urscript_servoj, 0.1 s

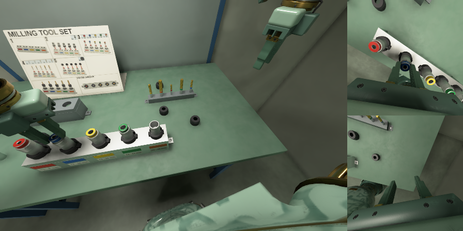R joints 160 69 -121 107 163 -134 64, 433 -388 251, 0 0 -100, 36 -93 0, 49. L joints 122 55 -94 122 -114 116 -139, 439 230 147, 0 1 -100, 23 -97 -1, 25. Torso joints 212. Base. Camera 195 -24 419, 59 -20 -78, -32 -95 0
servoj([2.7907, 1.2112, -2.1195, 1.8627, 2.8524, -2.3390, 1.1166]) # right
rq_move(141) # right
servoj([2.1259, 0.9610, -1.6367, 2.1256, -1.9941, 2.0200, -2.4184]) # left
rq_move(197) # left
set_torso([0.212])
set_base([0.000, 0.000, 0.0000])

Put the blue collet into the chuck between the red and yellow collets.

servoj([2.7895, 1.2102, -2.1192, 1.8618, 2.8515, -2.3381, 1.1158]) # right
servoj([2.1135, 0.9620, -1.6400, 2.1278, -2.0008, 2.0065, -2.4108]) # left
rq_move(220) # left
set_base([0.000, 0.000, -0.0001])
